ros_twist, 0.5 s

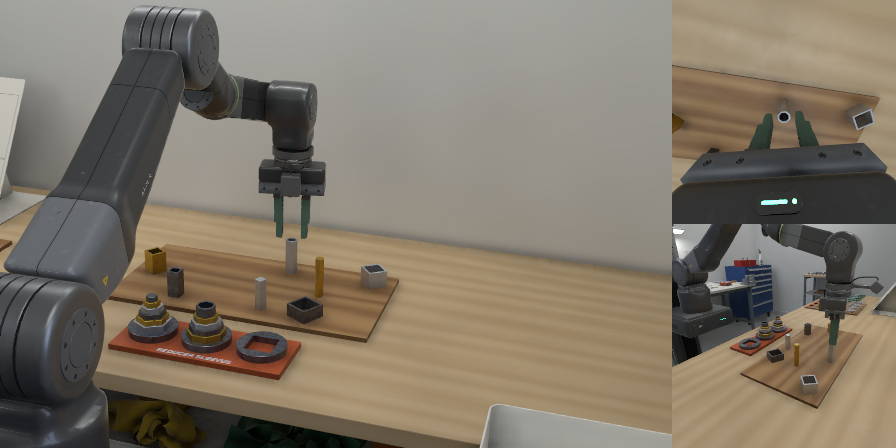R 771 -35 888, 0 0 -100, 23 -97 0, 32. Base. Camera -599 -496 1476, 90 25 -37, 28 -96 3

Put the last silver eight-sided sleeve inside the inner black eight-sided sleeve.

twist: {linear: {x: -0.002, y: -0.001, z: -0.029}, angular: {x: 0.00, y: 0.00, z: 0.00}}
gripper: {position: 0.032}
cmd_vel: {linear: {x: 0.000, y: 0.000}, angular: {z: 0.000}}
